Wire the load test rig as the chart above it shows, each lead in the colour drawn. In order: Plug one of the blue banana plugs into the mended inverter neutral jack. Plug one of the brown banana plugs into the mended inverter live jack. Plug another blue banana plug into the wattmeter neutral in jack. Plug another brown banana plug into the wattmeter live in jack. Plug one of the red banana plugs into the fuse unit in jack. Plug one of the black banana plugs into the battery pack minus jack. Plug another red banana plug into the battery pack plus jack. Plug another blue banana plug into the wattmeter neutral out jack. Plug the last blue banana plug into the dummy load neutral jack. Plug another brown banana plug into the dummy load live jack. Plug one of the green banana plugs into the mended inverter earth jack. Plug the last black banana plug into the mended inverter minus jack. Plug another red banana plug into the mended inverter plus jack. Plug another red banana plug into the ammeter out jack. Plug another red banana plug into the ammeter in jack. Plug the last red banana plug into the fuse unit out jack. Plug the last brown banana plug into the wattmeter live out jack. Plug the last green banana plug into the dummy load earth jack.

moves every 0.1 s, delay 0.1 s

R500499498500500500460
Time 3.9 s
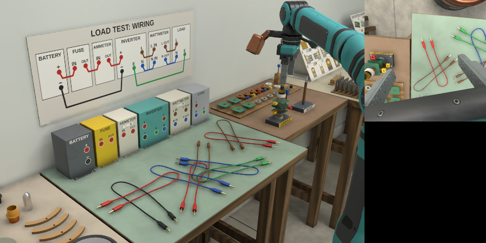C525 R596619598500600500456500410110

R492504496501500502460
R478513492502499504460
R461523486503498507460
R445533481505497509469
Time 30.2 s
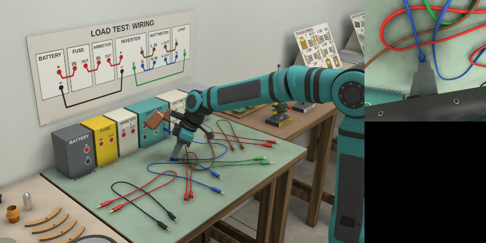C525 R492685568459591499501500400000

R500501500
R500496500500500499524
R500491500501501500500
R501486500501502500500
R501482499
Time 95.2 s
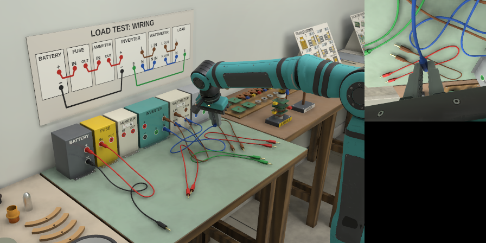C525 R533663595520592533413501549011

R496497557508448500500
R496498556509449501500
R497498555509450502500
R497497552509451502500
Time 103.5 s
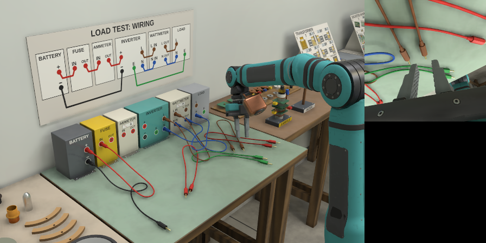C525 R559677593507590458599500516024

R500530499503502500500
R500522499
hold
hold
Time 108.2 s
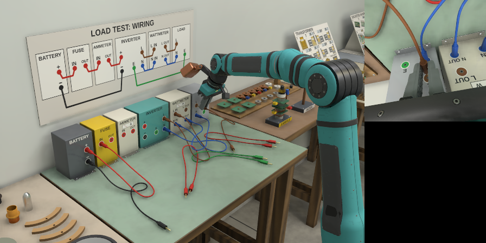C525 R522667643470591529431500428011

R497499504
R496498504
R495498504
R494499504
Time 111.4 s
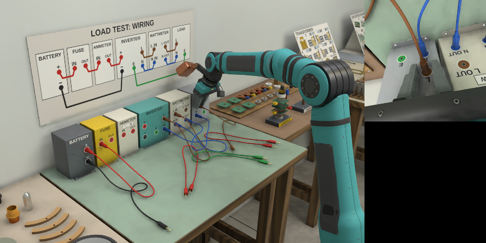C525 R518667648471591529431501428024

R505492495501501501500
R514479485501503502500
R524473474501512502500
R531475463501526501500
R533486458500539500500
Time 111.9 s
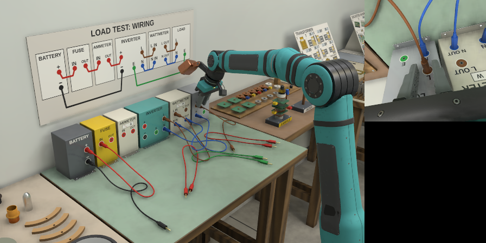C525 R521664645470591530429500430024

R532496457500547499500
R531502459499551499500
R530505459498552499500
R530506459497553499500
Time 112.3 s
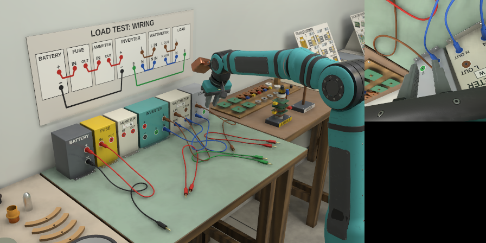C525 R530661633486591539406500466024

R530507458496553500500
R530507458497554500500
R530507457498554500500
R530508456500553499500
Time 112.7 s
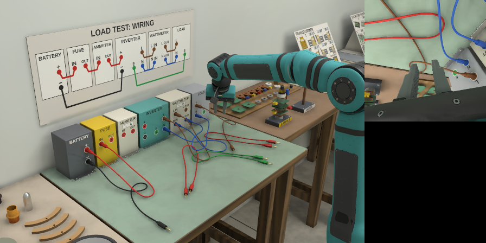C525 R539663620507592538402499521024

R529508455501553497500
R528509455503553495500
R528510455504553493500
R527511454504553492500
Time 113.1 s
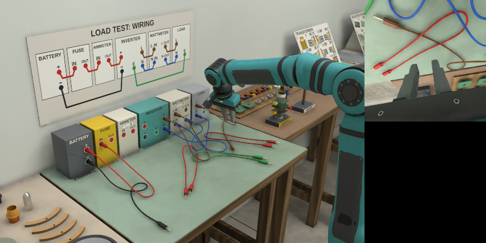C525 R548666607527592529428499570024

R527512453503552490500
R529513450502552489500
R531515445500552489500
R532517442499550490500
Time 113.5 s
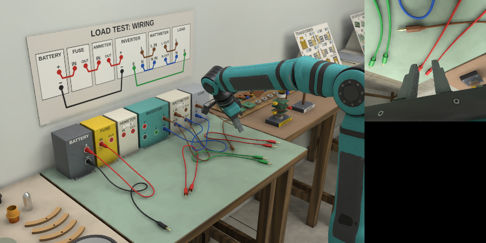C525 R557670594546588512475499597024

R532518441499545492500
R526515451498534495500
R517510468498521497500
R509504483
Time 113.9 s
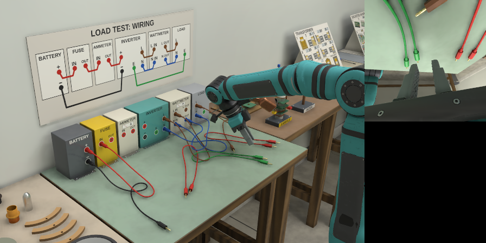C525 R566676577554584488523499597024

hold
hold
hold
R500499499500500500500
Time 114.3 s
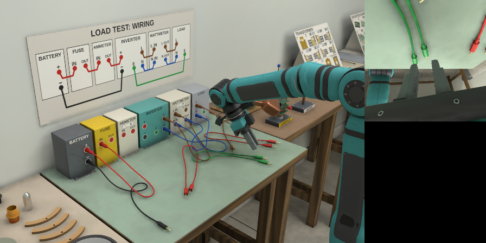C525 R568677573553583482532500595024

R504504498500501500496
R510513497500502500500
R513523496500503500500
R512530496
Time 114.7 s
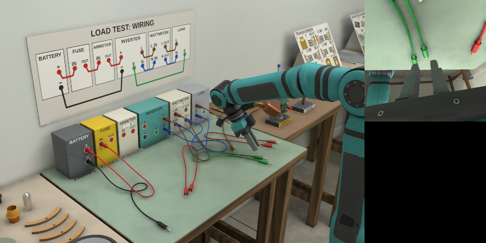C525 R570679573553583481533500594020

R507527497
R503519498
hold
R501502499
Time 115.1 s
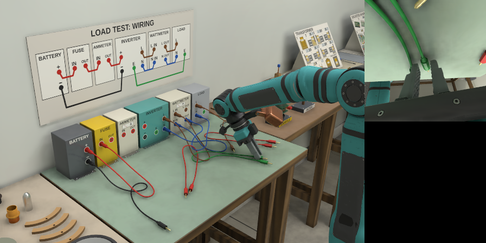C525 R572687572553583480535500594020

R501500499500500500480
hold
hold
hold
hold
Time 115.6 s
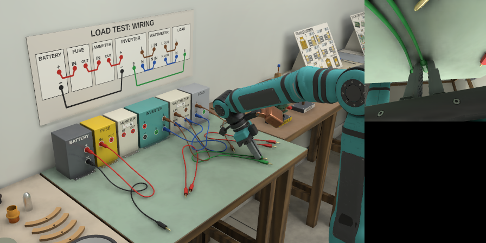C525 R572687572553583480535501594011

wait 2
R500481499
R499461500501499500500
R493439501501493501500
R485430503501484501500
R473443507500471502500
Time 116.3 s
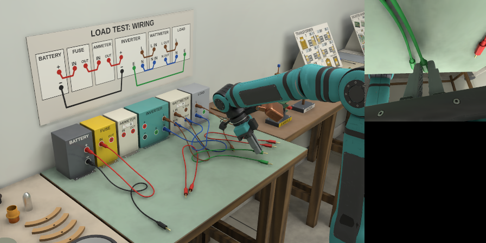C525 R571679573553583481533500594011

R462462510500461504500
R454479513500454506500
R450489514500450508500
R449492514499449509500
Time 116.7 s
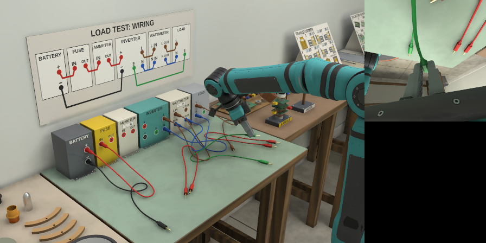C525 R562665576553585499500501600011

R448494514498448509500
R447494514497448508500
R446494514497448507500
R445495514497448505500
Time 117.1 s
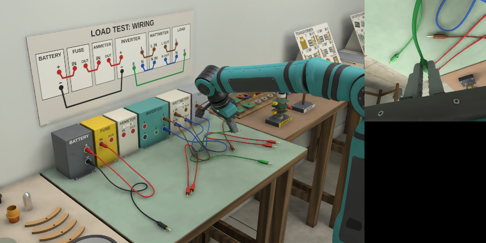C525 R546663580540589522449502586011

R445496513499448503500
R445497513501448501500
R444497512503448500500
R444498512506448500500
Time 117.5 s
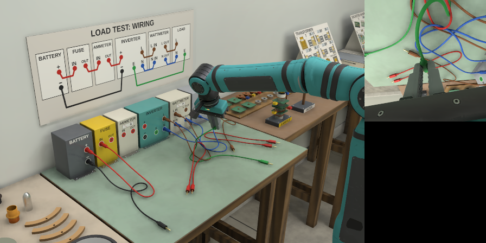C525 R530662584521591536412501547011

R444498511508448501500
R445499510509448502500
R445499510510449503500
R445499510509449503500
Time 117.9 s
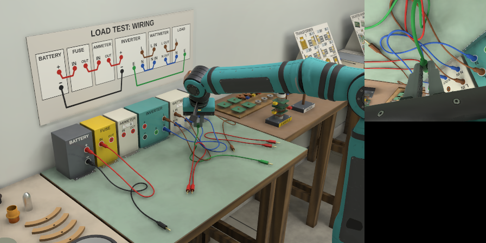C525 R513661588498588547400501494011

R445502511508450504500
R446517515505454504500
R448534520503462503500
R456546522502474503500
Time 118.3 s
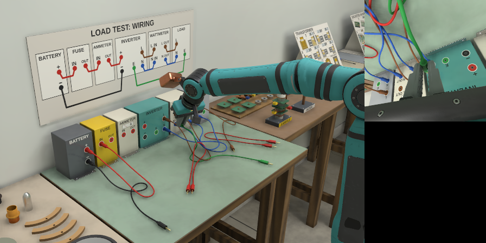C525 R496662591471584546416501445011

R467549521
R481536514
hold
hold
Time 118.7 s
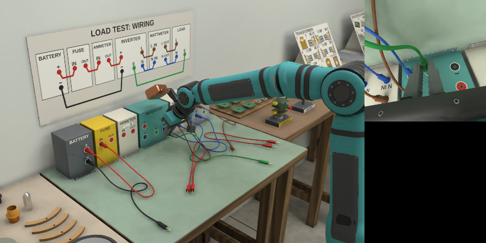C525 R484676597460583539431500428011

hold
hold
hold
hold
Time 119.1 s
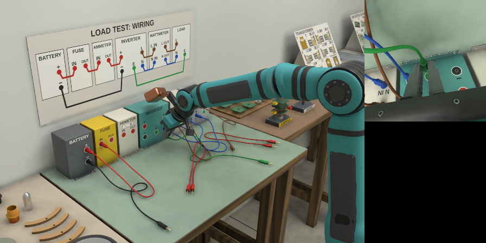C525 R484678598459583539431500428011

R499499501
R497499502
R495500504
R495500505
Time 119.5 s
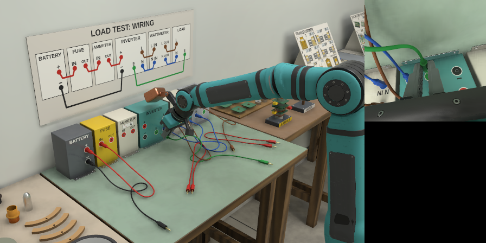C525 R483678598459583539431500428011

R495499505
R495499505
R495498505
R495499505
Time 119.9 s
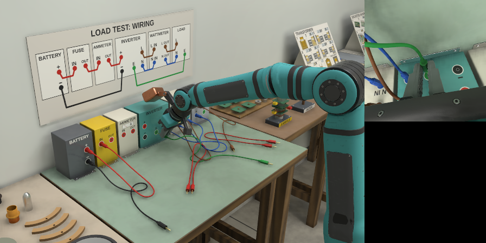C525 R481679600459583539431500428011

R495499505
R495499505
R494499505
R494498505
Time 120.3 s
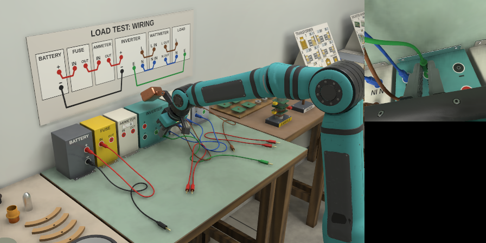C525 R480679602459583539431500428011

R494499505
R494499505
R494499505
R494499505
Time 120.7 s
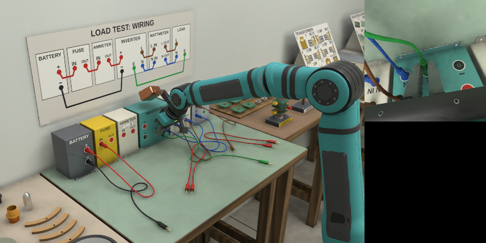C525 R478679604459583539431500428011

R494499505
R493499506
R492499507
R492499508
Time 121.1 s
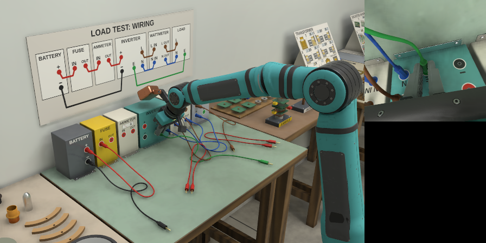C525 R477679605460583538431500428011

R491499508
R489499510
R500499499501500501500
hold
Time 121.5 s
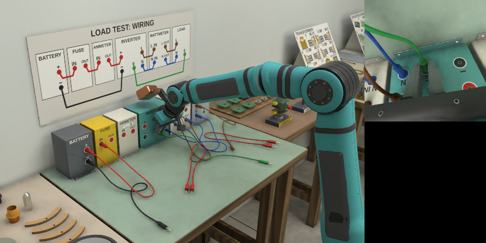C525 R476678605461584537431500428011

hold
R502499498501500501500
hold
hold
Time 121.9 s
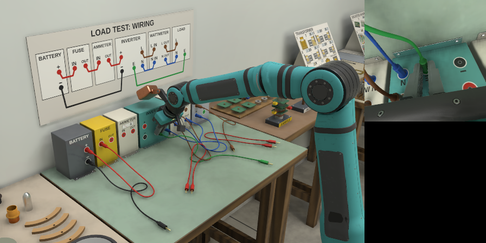C525 R476679605460583538431500428011

R501499498501500501513
hold
hold
hold
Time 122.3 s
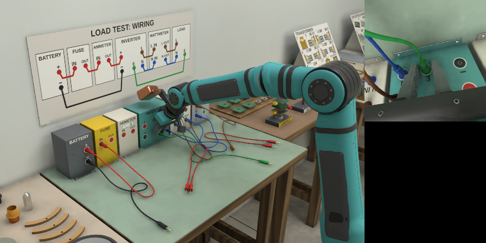C525 R476679605460583539431500428024

R503490496
R508475492
R513457482500496500500
R517444469500489500500
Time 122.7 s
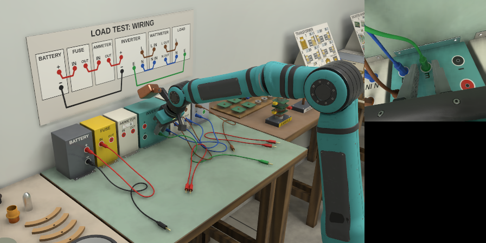C525 R477675604460583539431500428024

R516448456499479499500
R511465445499467498500
R505485439498458497500
R501498435498452495500
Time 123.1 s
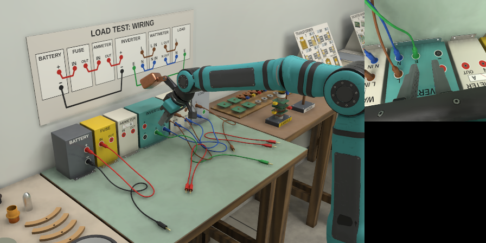C525 R482661591453584529448501414024

R499502434498450494500
R499503433498449493500
R500504433499449493500
R501505433499449492500
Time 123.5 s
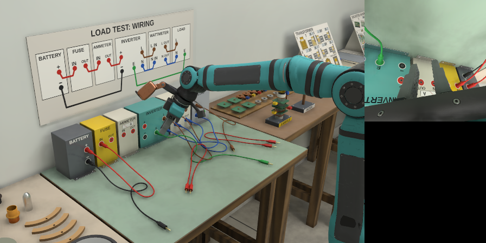C525 R482662572451587503497502400024

R502505433500449493500
R502505433501449494500
R502505432501449496500
R503506433500449497500
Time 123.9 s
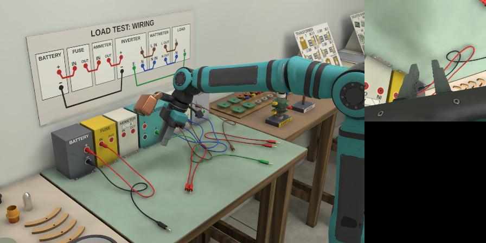C525 R482664552462591481548501412024

R504507433499449499500
R504508434498449500500
R504508435496449501500
R504508435494450501500
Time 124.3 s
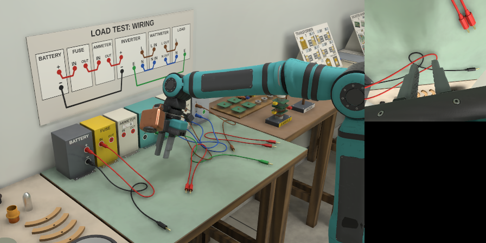C525 R483666532478591465586501449024

R505509436492450501500
R505509436491450500500
R505510437491449499500
R505510436492449498500
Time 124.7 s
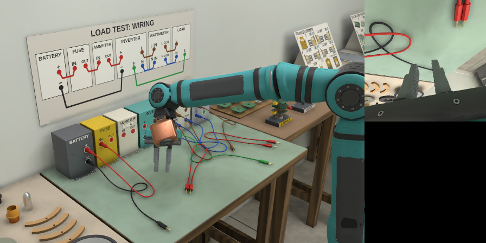C525 R484668513499588453600501499024

R504512433492449497500
R504514428494450497500
R504517427495454497500
R503518431497462498500
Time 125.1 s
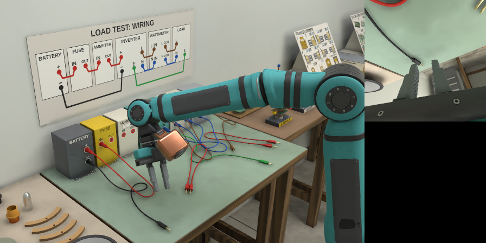C525 R486672493526584453587500549024

R503515446498472498500
R502510466
hold
hold
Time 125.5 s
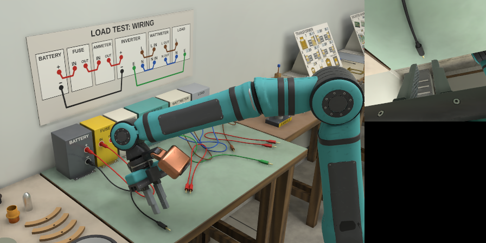C525 R486677477541583462569500573024

hold
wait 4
R502499501
R503499501
hold
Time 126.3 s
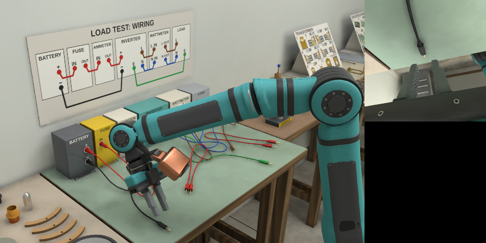C525 R486677476541583462568500573024

hold
hold
hold
R500509498500500501500
R500519496
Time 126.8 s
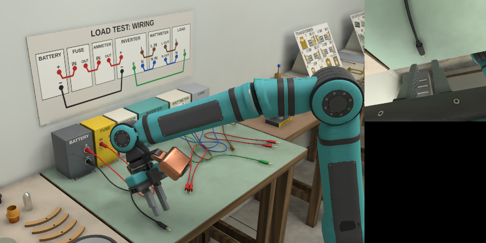C525 R487677476541583462568500573024

R500527495
R500528497
R501521498
R501512500
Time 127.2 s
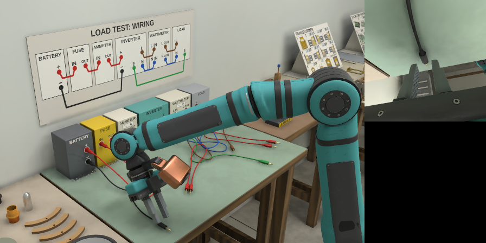C525 R486684475541583462568500573024

hold
R501500500500500500476
hold
R501499500
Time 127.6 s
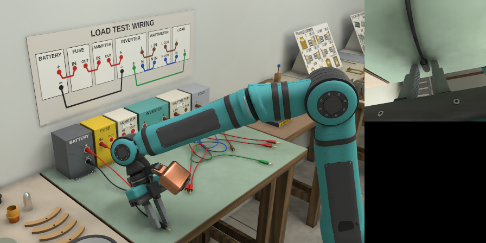C525 R486687475541583462568500573011

hold
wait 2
R502485506501509501500
R503472513501518501500
R504462522502531502500
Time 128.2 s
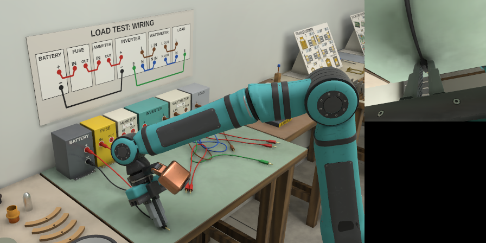C525 R486686475540583461571500571011

R504462530503540502500
R503468535504546502500
R502474537505548503500
R502479538507549502500
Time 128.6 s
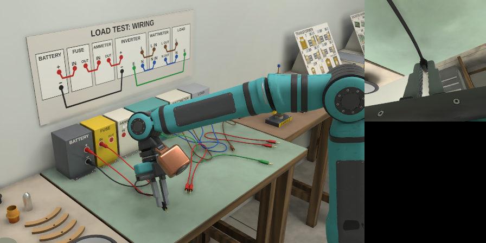C525 R487675484520585451593499537011

R501483539508549502500
R501486540508549500500
R500487541508549500500
R500488542507549499500
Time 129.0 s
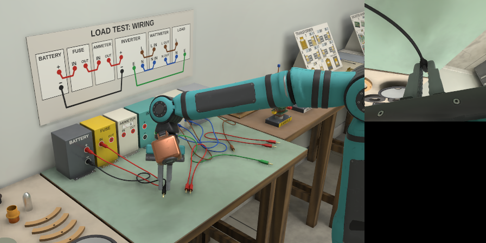C525 R487670496494589454599499487011

R500489543506549499500
R500490546504550499500
R499490550502550500500
R498491555500550501500
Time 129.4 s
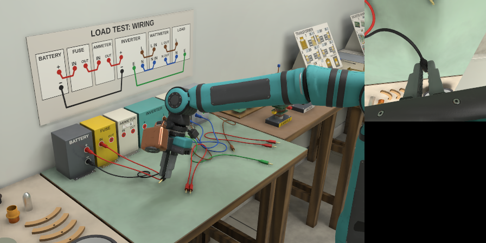C525 R487667509475591467579499439011

R497491559499550503500
R496492564499550505500
R495493567499549506500
R494494572500549507500
